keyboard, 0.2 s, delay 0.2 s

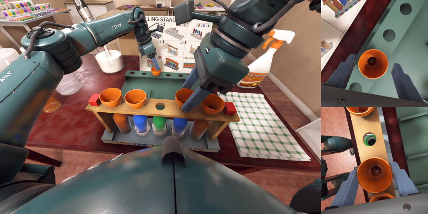R 64 183 189, -34 94 4, 9 -1 100, 55. L -25 289 543, 34 94 9, 26 -1 -97, 63. Base. Head 5 50. Camera 395, 0 76 65, 100 0 0

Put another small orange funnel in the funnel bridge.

R> f3 x3
